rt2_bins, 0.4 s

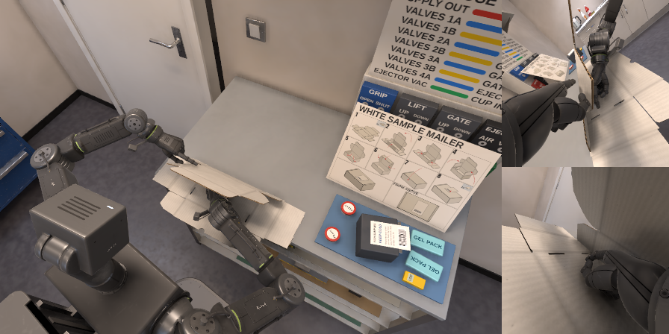R 438 125 805, 8 41 -91, 72 61 33, 0, tips 27 66 79, 24 96 100, 4 33 53, -8 32 49, -18 31 46. L 438 252 923, 5 -13 -99, -29 95 -14, 0, tips 27 -66 79, 23 -122 79, 4 -34 53, -9 -32 49, -19 -32 46. Base. Camera 120 -369 1838, 41 36 -84, 61 -79 -5

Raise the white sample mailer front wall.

0 128 128 128 128 128 128 255 128 128 128 128 127 129 128 128 128 128 128 128 128 128 128 126 128 128 129 128 129 253 128 128 128 128 130 129 128 128 128 128 128 128 128 128 128 128 128 128
